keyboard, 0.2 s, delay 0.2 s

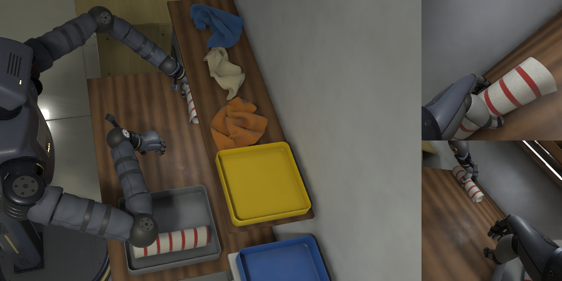R -48 1412 848, 8 100 5, 83 -9 55, 26, tips 15 26 124, 21 67 125, 4 67 125, -12 68 122, -27 70 109. L 118 1534 1214, 10 99 2, -98 10 -19, 71, tips 15 -4 124, 21 -90 125, 4 -90 125, -12 -89 122, -28 -91 108. Base. Camera 2424, 10 84 54, 99 -12 0

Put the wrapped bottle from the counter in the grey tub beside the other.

R> x1 L> x24 thumb 0 -13 -1 index 0 7 0 middle 0 3 0 ring 0 6 0 little 0 6 0
